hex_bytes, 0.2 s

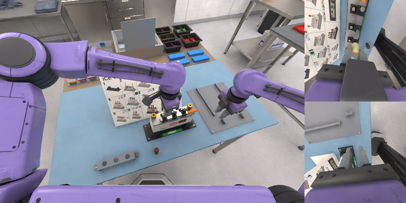R 320 516 297, 0 100 0, 29 0 -96, 23. L 60 476 285, 0 100 0, 30 0 -96, 23. Base. Head 0 55. Camera 693, 0 82 58, 100 0 0

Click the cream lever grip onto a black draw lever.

800800800800800800C0380C7FF7BF800800800FFF800800800800800
